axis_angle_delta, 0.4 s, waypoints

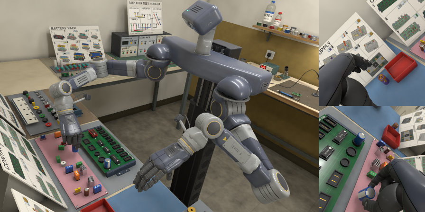R 509 -180 67, 0 -1 -100, 8 100 -1, 10, tips 15 28 124, 15 63 125, 6 44 67, -10 40 60, -21 40 54. L 440 235 191, 19 -4 -98, -96 20 -20, 96, tips 15 12 123, 21 -106 124, 4 -106 125, -13 -107 122, -28 -104 102. Base. Camera 832 599 741, -62 -62 -48, -75 64 14

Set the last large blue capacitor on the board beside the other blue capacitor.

right position: -1.8 2.6 0.5; rotation: -0.01 0.00 -1.00 30.7; gripper: 0.0; thumb: 0.1 1.2 -0.3; index: 0.2 -1.0 -0.3; middle: 0.0 0.0 -0.4; ring: 0.0 0.1 -0.2; little: 0.0 0.1 -0.3
left position: 0.0 0.1 0.0
base: 0.0 0.0 0.0
